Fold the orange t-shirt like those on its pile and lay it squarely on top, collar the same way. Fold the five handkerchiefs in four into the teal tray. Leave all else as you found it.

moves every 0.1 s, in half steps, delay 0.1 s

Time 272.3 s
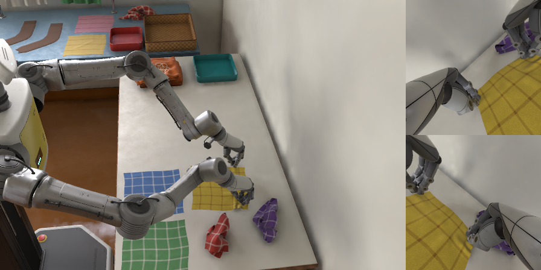C543 R545813499503600501598497520000t518546633i526555636m506551634r489555631e457748428 L541812545503600500400503506000t518451632i526442636m506451632r489445631e444721584

R498498498500502502500t498489501i502510501m500512502r500510501 L500498498t498513501i502491501m500487503r500490501
Rt497480501i502519501m500519501r500515500 L501500496500500502500t496523501i501482501m500476503r500486500
R498498498499504504500t497479501i502522501m500520500r500518500 L505500493500500504500t496523501i500479501m500482501r500482500
R498498496499504504500t498486500i499518500r500513499 L507498493500500504500i499486499m500485500r500487499
R498498496499504504500t499494500i498508498r500508500 L505498493500500504500t499506500i498495498r500492500
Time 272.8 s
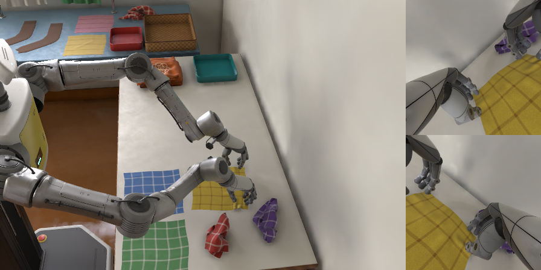C543 R545813498501600500598499518031t515526633i528574637m506573635r489572631e458748429 L543813544501600500400501506032t515474633i527424638m506428635r489428631e444721582

R498498498499504504500t500499500m501502500 L505500493500500504500
R500498500500504504500i499499498 L505498493500500504500i499501499m501499500
R498498498500504504500 L503498496t500499500
R498498498498504502500t500501500 L501500496500500502500
R498500498t500502501i499499500 L500502498t500499501
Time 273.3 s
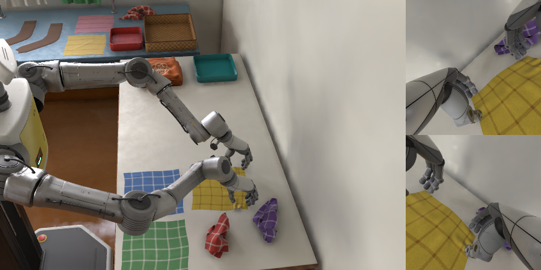C543 R546813497497600500599503514038t514523633i526577635m507577635r489577631e458747432 L545813542497600500400497506038t514476633i525422636m507423635r489423631e446723575

R498506498 L498506498t500499501
R498510498 L496510499e502514482
R496512500 L494510501e504516483
R496512500 L496508500
R498510500 L494510501
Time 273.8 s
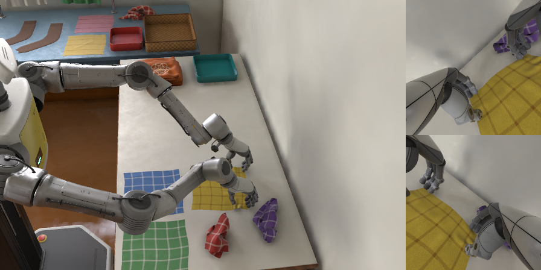C543 R546816497497600499599503514036t514525634i525577635m507577635r489577631e458748432 L546815542497600500400497506037t514475634i525423636m507423635r489423631e446725573

R496508500 L494510499
L496502500
hold
hold
hold
R498498500
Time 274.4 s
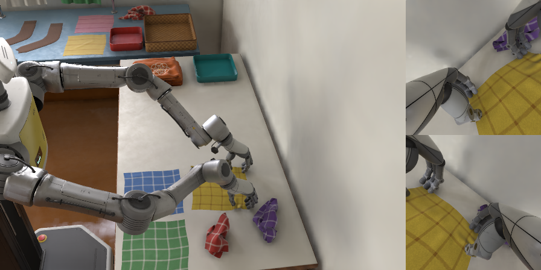C543 R546817497497600499599503514036t514525634i525577635m507577635r489577631e458749433 L546817542497600500400497506037t514475634i525423636m507423635r489423631e446727573

R498500500 L494498501
R496504500 L494502499
R496506500 L494504499
R498506498 L494506501i500501500
R498510498
Li499501500
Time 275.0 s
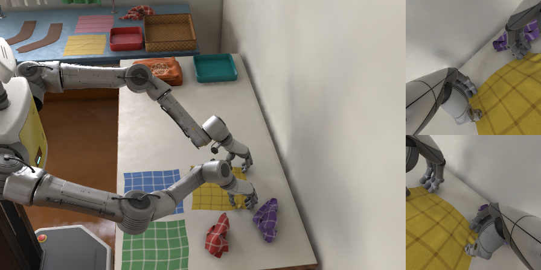C543 R546818497497600500599503514035t514525634i525576635m507577635r489577631e457749433 L546818542497600500400497506036t514475634i525423635m507423635r489423631e446727572

R496510499 L494508499
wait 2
Ri500501501
hold
Rt501504500i500498501m500497501r500496500 Lt501496500i500503500m500503500r500504500
Rt501506500i500495500m500495500r500495500 Lt501494500i500506500m500506500r500505500
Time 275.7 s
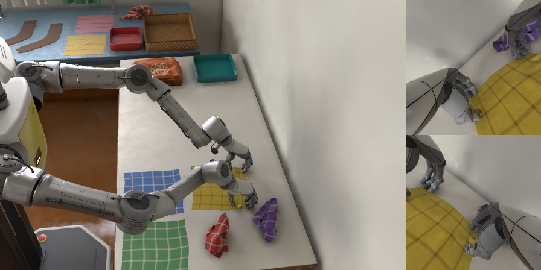C543 R546818498498600500599502514035t514525634i524576635m507576635r489577631e457750434 L546818542498600500400498506036t514475634i524424635m507424635r489423631e446728572

R496508499i500495500m500495500r500495500 Li500509500m500504500r500505500
Rt501505500i500494500m500494500r500495500 Lt501495500i500504500m500504500r500505500
Rt501504500i500494500m500495500r500495500 Lt501496500i500504500m500504500r500505500
Rt500501500i500499500m500499500r500495500 Lt501496500i500503500m500504500
Rt502517495i499490497m500495498r500494500 Lt501492498i500505499m500501500r500505500
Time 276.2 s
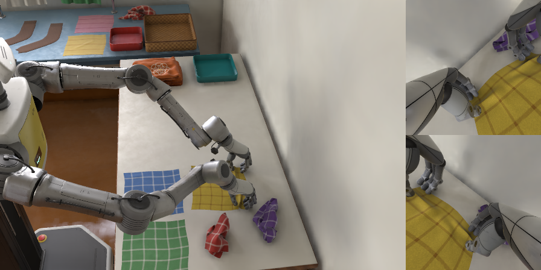C543 R546818498498600500599502514019t516533634i525569636m507568635r489568631e457750434 L546818542498600500400498506019t516467634i524432635m507432635r489432631e446728572

Rt504532487i498482493m499491496r500495500 Lt502475491i499514496m500506498r500505500
Rt503531486i498482493m499490496 Lt504465484i498520493m499510496
Rt498487504i501507503m500503502r500503500 L492506501t502476489i498513495m500507497
R496504499t498495502i500501501m501504502r500501500 Lt500487494i499509497m500503499r500502500
Rt498499501i500498500m501502501r500498500 L492506501t499493498i499506499m500499501r500502500
